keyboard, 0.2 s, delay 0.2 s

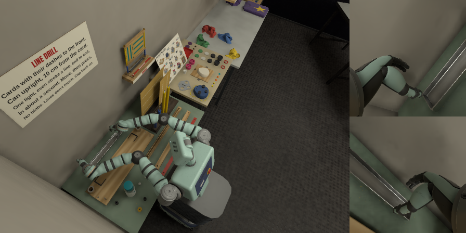R -331 1400 725, 1 100 0, -87 1 49, 64, tips 13 1 104, 18 77 105, 3 78 105. L -499 1381 449, -27 95 13, 75 30 -59, 64, tips 13 -1 105, 18 -78 105, 4 -78 105. Base. Camera 1481, 8 84 54, 100 -10 0

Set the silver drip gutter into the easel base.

R> a1 f10 L> d4 f10 s7 k2 q4 l6
